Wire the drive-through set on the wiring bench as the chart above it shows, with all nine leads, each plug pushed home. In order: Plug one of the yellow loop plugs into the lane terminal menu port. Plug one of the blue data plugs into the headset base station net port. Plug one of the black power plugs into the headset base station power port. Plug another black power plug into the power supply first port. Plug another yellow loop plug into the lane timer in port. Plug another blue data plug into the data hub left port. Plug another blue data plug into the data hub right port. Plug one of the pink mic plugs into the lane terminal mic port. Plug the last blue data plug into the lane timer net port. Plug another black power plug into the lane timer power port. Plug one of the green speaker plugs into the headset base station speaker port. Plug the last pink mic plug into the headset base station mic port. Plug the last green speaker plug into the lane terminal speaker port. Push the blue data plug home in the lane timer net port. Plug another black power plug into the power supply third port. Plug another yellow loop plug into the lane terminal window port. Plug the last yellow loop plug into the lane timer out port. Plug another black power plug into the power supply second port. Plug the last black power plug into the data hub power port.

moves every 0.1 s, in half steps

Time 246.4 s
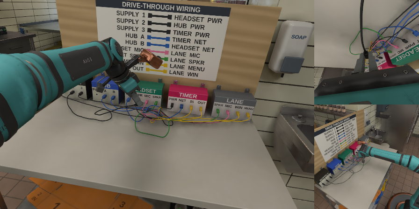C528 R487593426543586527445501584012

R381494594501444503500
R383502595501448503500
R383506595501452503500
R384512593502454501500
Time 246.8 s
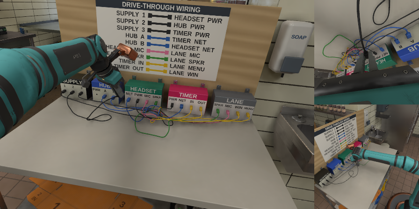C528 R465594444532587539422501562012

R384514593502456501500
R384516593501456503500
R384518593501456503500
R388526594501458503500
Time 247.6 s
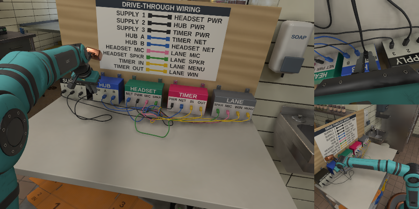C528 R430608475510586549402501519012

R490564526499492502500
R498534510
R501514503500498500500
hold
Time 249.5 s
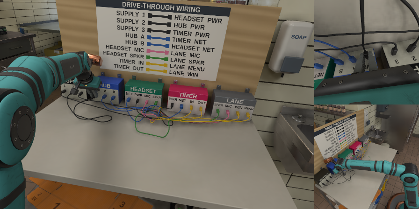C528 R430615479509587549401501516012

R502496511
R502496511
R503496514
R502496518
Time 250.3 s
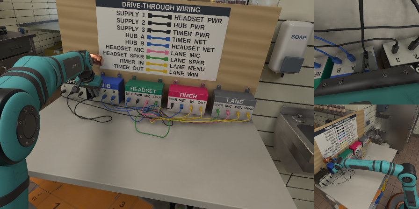C528 R430615482508588547401501516012

R501498498504500501500
hold
hold
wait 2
R501496498503500499500
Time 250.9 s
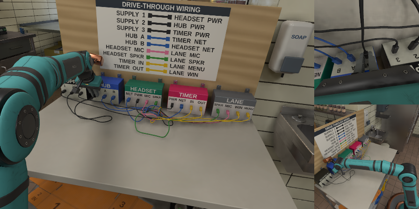C528 R430615482508587549401500516012

R500496496
hold
hold
R500496496500500500511
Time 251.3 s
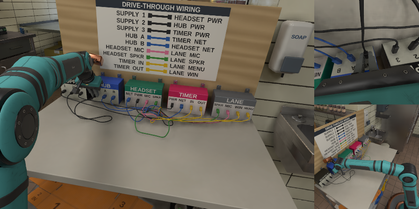C528 R430615482508586550401500516012

hold
hold
R500498500
R500496500
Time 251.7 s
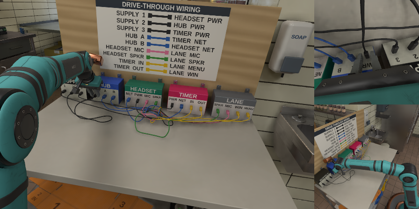C528 R430614481508587550401500516023

R500480494
R499458487
R497430475
R498410465500500500509
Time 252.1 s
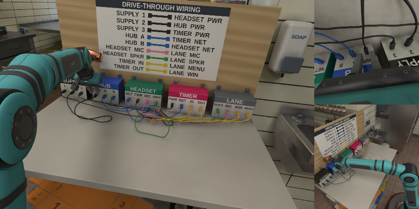C528 R430608480508587549401500516023

R510406446
R523414427500500500512
R538432412
R544448401500500500511
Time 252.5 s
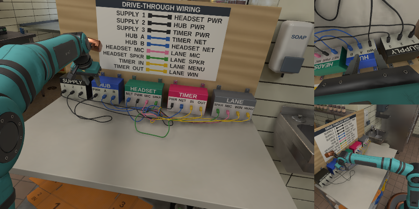C528 R433593468508586550401500516043

R550458397
R550460397500500500512
R550460397
R550460397500500500510
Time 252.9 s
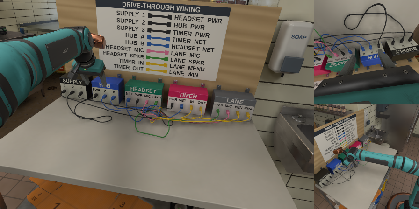C528 R442586449508586550401500516066

R549462399
R544464405500500500504
R535470425
R524478447
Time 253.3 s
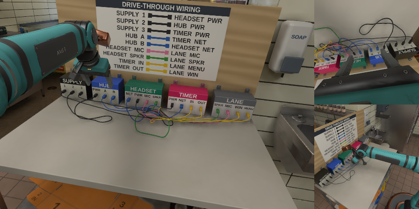C528 R450580432508586550401500516080

R513488471
hold
hold
hold
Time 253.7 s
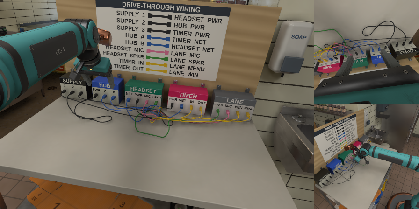C528 R452579429508586550401500516080

hold
hold
hold
R497496497
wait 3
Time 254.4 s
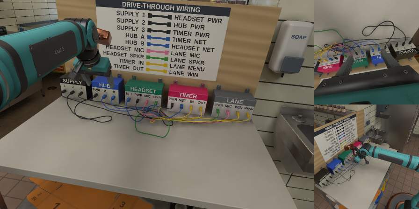C528 R452578429508586550401500516080

R501498498
hold
hold
hold
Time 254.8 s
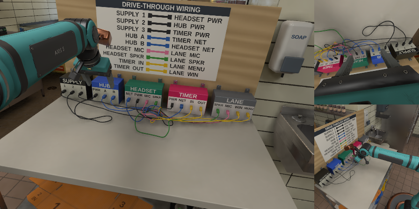C528 R452578429508586550401500516080

hold
hold
hold
hold
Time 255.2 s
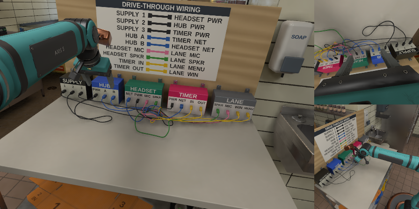C528 R452578429508586550401500516080

done
